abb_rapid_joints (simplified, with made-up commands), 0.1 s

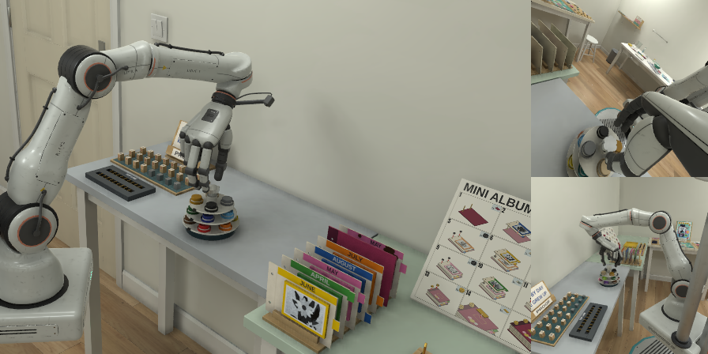R joints -31 21 80 -76 150 95, 487 176 948, 0 0 -100, -62 -79 0, 56, tips 21 28 176, 33 105 178, 9 105 178, -14 57 94, -30 56 84. Torso joints 341. Base. Camera 333 -1245 1595, 19 90 -40, 98 -17 8
MoveAbsJ [-30.8,20.7,80.1,-75.6,150.1,95.2], v10, fine, tool0;
g_MoveTo 55.7;
Set_thumb [21.3,28.0,176.4];
Set_index [33.3,105.2,177.9];
Set_middle [9.0,104.7,177.7];
Set_ring [-13.8,57.1,93.9];
Set_little [-29.8,55.7,84.4];
Set_torso [341.4];
Set_base [0.0,0.0,0.0];

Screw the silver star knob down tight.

MoveAbsJ [-33.4,14.5,86.1,-77.9,148.1,90.7], v300, fine, tool0;
g_MoveTo 55.4;
Set_thumb [21.3,28.1,176.1];
Set_middle [8.9,104.9,177.7];
Set_ring [-13.8,57.0,93.8];
Set_little [-29.5,55.8,84.5];
